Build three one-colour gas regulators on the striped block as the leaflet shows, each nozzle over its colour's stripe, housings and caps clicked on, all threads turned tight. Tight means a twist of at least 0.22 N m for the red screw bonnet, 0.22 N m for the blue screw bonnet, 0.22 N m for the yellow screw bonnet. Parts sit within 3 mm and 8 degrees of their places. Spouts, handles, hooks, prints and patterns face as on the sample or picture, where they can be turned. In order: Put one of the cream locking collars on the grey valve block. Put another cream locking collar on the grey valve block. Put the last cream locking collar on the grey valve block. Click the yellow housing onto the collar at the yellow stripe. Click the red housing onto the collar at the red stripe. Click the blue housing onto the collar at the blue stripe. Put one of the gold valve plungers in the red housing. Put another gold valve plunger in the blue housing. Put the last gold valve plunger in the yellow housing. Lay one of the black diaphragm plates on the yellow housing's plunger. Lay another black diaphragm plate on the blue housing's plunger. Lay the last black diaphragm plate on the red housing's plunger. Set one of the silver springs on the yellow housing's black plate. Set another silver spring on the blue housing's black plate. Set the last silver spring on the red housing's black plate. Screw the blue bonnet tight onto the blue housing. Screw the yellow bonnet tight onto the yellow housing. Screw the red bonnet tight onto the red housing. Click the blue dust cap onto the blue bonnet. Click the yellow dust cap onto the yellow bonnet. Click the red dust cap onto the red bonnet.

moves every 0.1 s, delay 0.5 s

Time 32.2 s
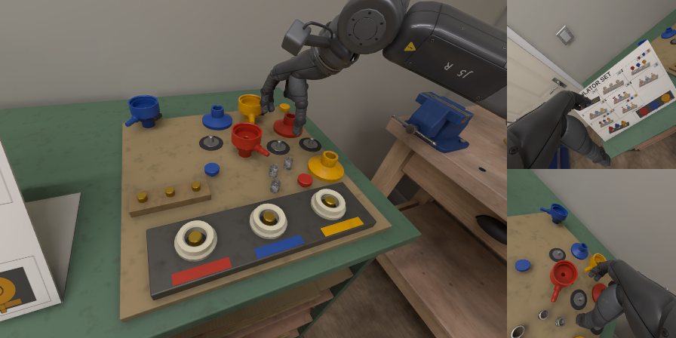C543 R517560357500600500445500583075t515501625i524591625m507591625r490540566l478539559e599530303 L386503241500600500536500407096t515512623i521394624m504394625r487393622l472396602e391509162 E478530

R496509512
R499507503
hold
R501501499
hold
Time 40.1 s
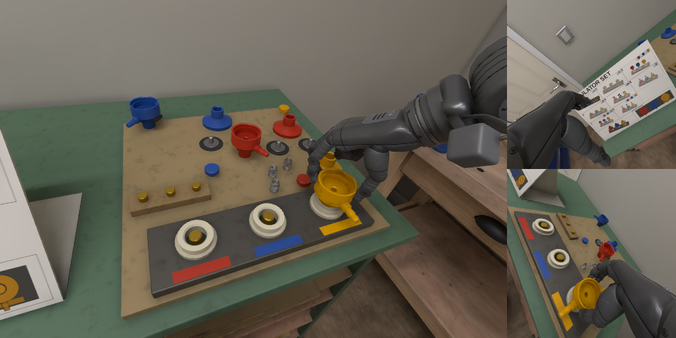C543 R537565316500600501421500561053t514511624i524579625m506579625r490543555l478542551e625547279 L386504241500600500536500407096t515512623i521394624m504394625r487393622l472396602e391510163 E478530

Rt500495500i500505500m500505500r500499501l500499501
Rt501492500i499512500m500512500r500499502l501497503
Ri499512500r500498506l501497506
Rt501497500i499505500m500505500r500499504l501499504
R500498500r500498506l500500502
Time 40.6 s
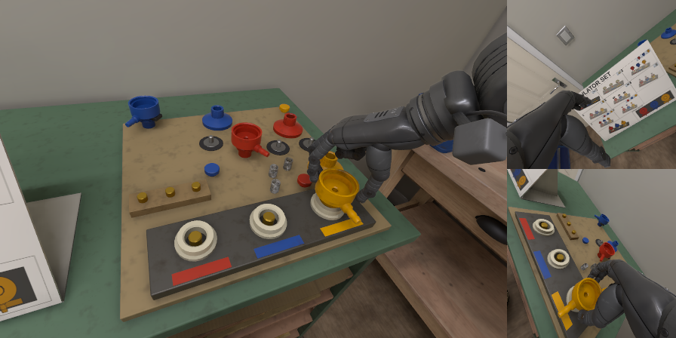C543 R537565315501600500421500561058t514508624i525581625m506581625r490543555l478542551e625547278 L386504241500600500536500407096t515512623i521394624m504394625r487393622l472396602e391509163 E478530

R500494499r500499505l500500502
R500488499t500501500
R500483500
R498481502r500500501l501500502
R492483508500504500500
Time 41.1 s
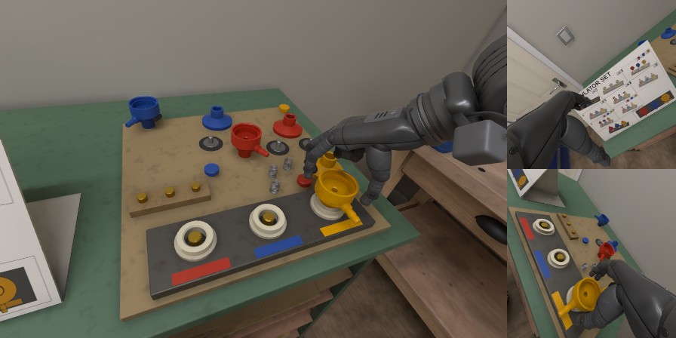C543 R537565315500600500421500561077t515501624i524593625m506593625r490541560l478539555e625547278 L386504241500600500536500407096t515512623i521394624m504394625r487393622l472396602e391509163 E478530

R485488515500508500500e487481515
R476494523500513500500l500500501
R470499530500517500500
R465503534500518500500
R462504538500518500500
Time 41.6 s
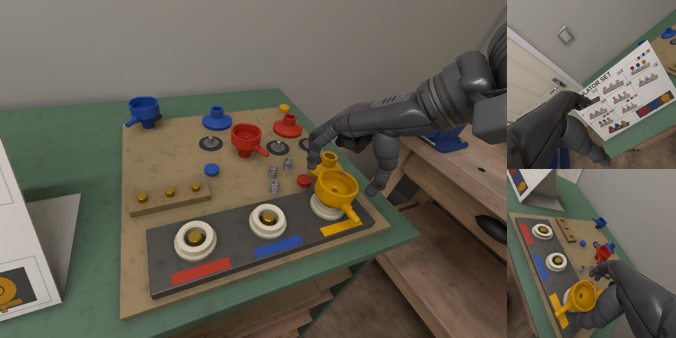C543 R537559315500600500421500561075t515502624i524592625m506592625r490540565l478539558e624545280 L386504241500600500536500407096t515512623i521394624m504394625r487393622l472396602e391509163 E478530

R460504539501518501500
R461505538501519501500e456480528
R464505534501519500500e457480523
R470505530501518500500
R477509523501514500500
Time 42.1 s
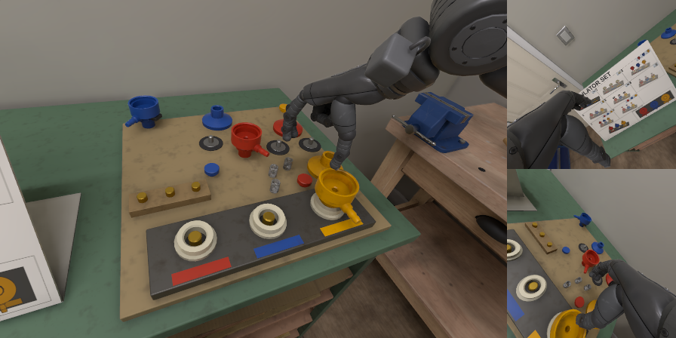C543 R525556327501600499437501577075t515502624i524592625m506592625r490540566l479539559e613533292 L386504241500600500536500407096t515512623i521394624m504394625r487393622l472396602e391509163 E478530

R484511516501509501500
R493510508
R499507502
R501504499500500500500
hold
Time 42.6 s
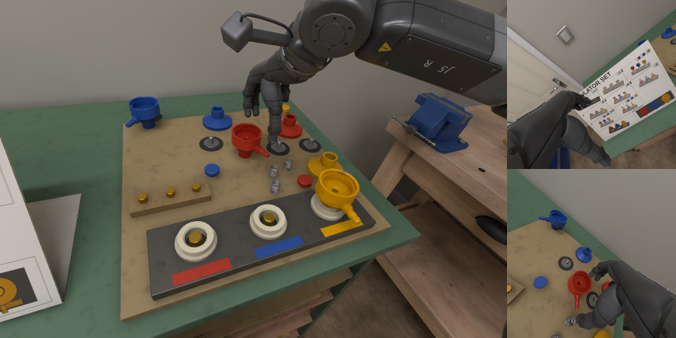C543 R506559346501600499465501594075t515502624i524592625m506592625r490540566l479539559e591524306 L386504241500600500536500407096t515512623i521394624m504394625r487393622l472396602e391509162 E478530

hold
hold
hold
hold
R502498499
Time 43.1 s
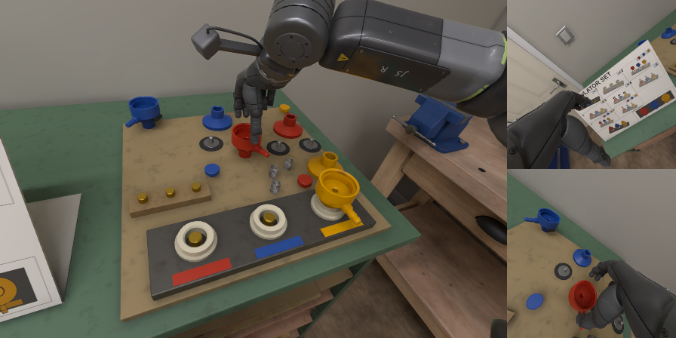C543 R501564350500600500472500596075t515502624i524592625m506592625r490540566l479539559e586524309 L386504241500600500536500407096t515512623i521394624m504394625r487393622l472396602e391510162 E478530

hold
R502499499
hold
hold
R501504499
R501510499t500504500i500497500m500497500
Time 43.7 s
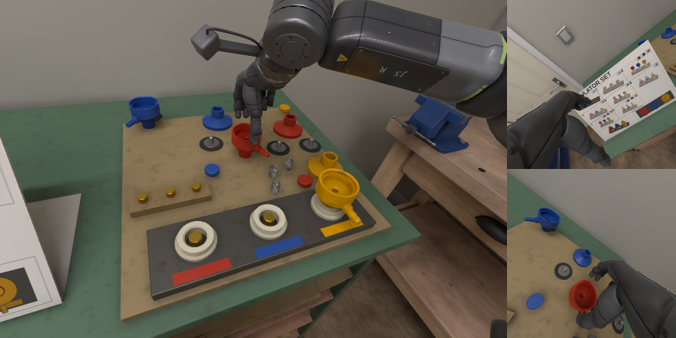C543 R502564350500600500472500596075t515502624i524592625m506592625r490540566l479539559e586524309 L386504241500600500536500407096t515512623i521394624m504394625r487393622l472396602e391509162 E478530

R501513499t500507500i500494500m500495500
R501511500m500495500
R501506499t500506500i500494500m500495500
Rt500505500i500494500m500495500
R501499499t500505500i500495500m500495500
Rt500505500i500501500m500495500
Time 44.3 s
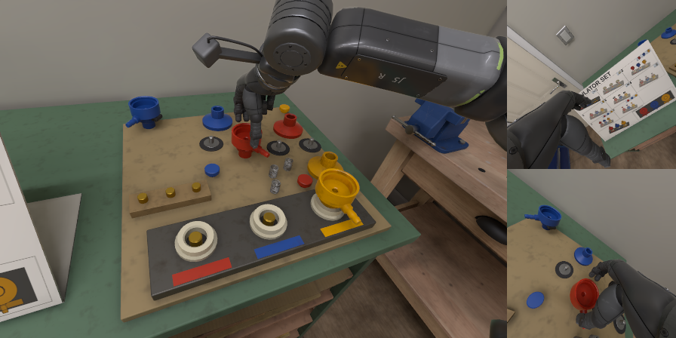C543 R502566350500600500472500596072t515503624i524590625m506590625r490540566l479539559e586525309 L386504241500600500536500407096t515512623i521394624m504394625r487393622l472396602e391509162 E478530

Rt500501500i500499500m501500500
Rt501518499i499491500m500493499r500500499l500500499
Rt503535492i499481498m500484496r500500497l500500497
Rt504547486i498476496m499477494l501500497
Rt504545485r500500497
R501496499t504546484i497474495m499475493r500500497l501501498
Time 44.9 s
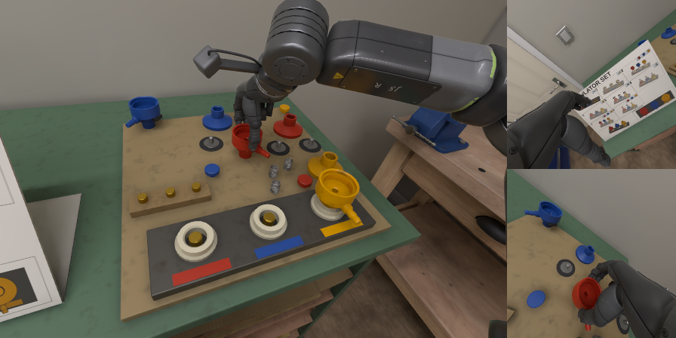C543 R502569350500600500472500596058t515511624i524584625m506583625r490540566l479539559e586527309 L386504241500600500536500407096t515512623i521394624m504394625r487393622l472396602e391509162 E478530

R501490499l500500498
R499484493501502500500r500500497l500500498
R495481480501505500500r500500497l500500498
R491481465500508500500e488480496
R487484454500511500500r500501498l500501498e482476496
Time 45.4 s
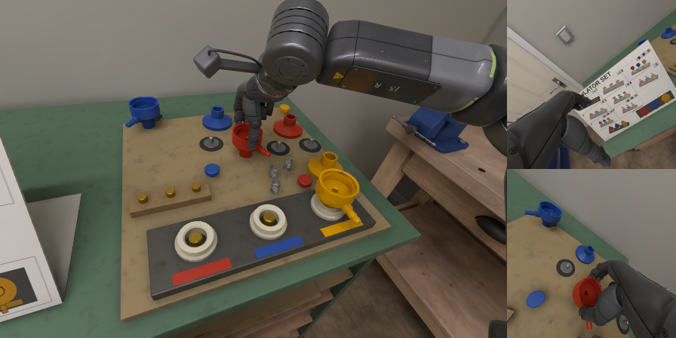C543 R502569350500600500472500596053t515514624i524582625m506583625r490540562l479539556e586527309 L386504241500600500536500407096t515512623i521394624m504394625r487393622l472396602e391509162 E478530

R485488447500513500500e477474496
R485490445500513500500
R485490445500512500500i498474495r499501499l500501499
R486490445499511500500
R486491445499512500500
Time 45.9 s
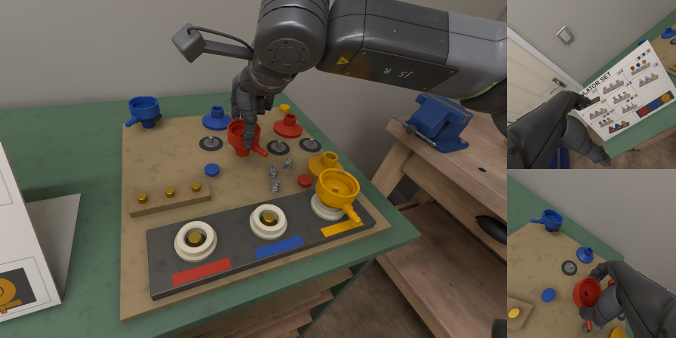C543 R499561341500600500480500598053t515514624i523582625m505582625r491540559l479540553e584521308 L386504241500600500536500407096t515512623i521394624m504394625r487393622l472396602e391509162 E478530

R486492446499513500500r500501499l500501499e459471485
R487495452500512500500
R491501464500509500500
R495506479499505500500
R499506491
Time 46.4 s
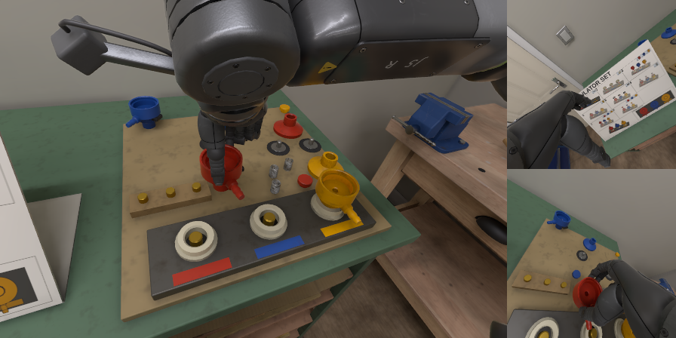C543 R491557313500600500502500600053t515514625i524582625m505582625r490541557l478541551e570509306 L386504241500600500536500407096t515512623i521394624m504394625r487393622l472396602e391509163 E478530

R501503498
R501501499
hold
hold
hold
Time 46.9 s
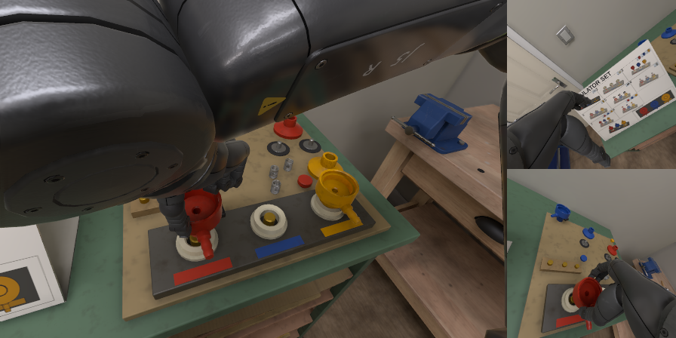C543 R486558295500600501518499598053t515514625i524582625m505582625r490542556l478542551e554499300 L386504241500600500536500407096t515512623i521394624m504394625r487393622l472396602e392510163 E478530

hold
R501501500499504500500
R500503500499507501500
R499506499499506501500
R500507499
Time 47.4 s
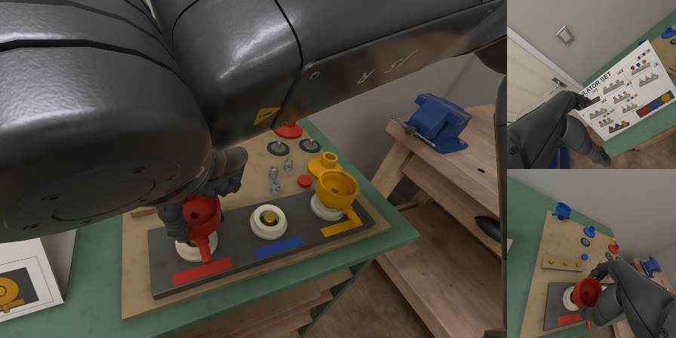C543 R486559295500600500518500598053t515514625i524582625m505582625r490542556l478542551e553499301 L386504241500600500536500407096t515512623i521394624m504394625r487393622l472396602e391510163 E478530

R501508500
R502508500
R502508499
R501507499
R501507500
R502510500
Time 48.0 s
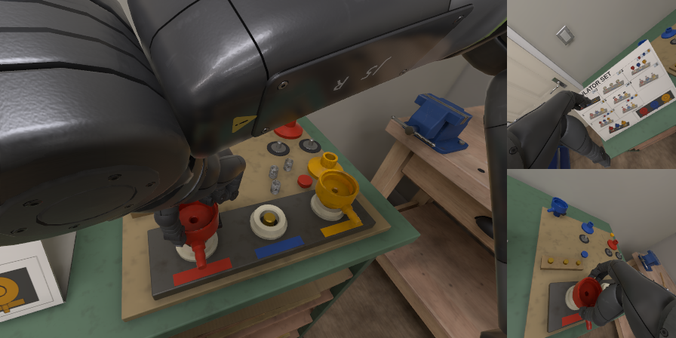C543 R485562294499600499525501597053t515514625i524582625m505582625r490542556l478542551e551500301 L386504241500600500536500407096t515512623i521394624m504394625r487393622l472396602e391510163 E478530

R502513500
R502515500
hold
R502514499
hold
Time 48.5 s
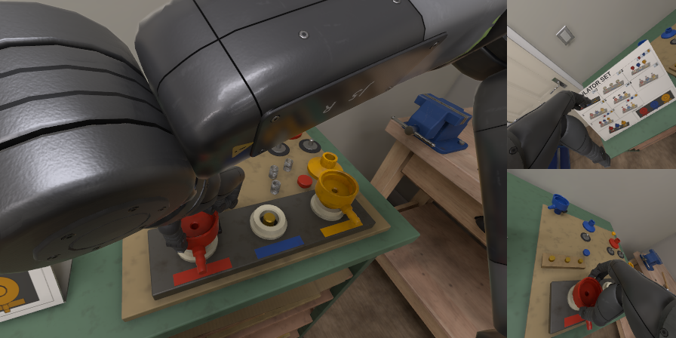C543 R485565295499600499525501597053t515514624i524582625m505582625r490542556l478542551e550501302 L386504241500600500536500407096t515512623i521394624m504394625r487393622l472396602e391510163 E478530

hold
hold
R502508499
R502503499t503536490i499481497m500482496r500501500
R502500499t501513498i499493499m500494499r500501500
R502498499t500499500i500501500m500501500r500499500e500497497
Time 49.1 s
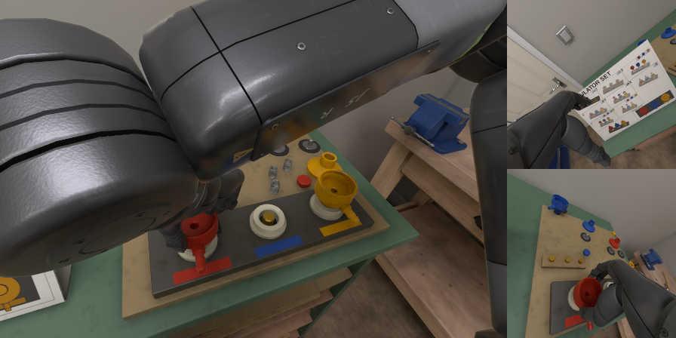C543 R485566295498600500525501597053t514514624i524582625m505582624r490542556l478542551e550502303 L386505241500600500536500407096t515512623i521394624m504394625r487393622l472396602e391510163 E478530

Rt500499500r500499500e500496497
Rt500499500i500501500m500501500
Rt500499500i500502500m500502500
Rt500495500i499505500m500505500r500500501l500499501
Rt500488500i499512500m500512500r500498503
Rt500490500m501510500r500499506l501498505
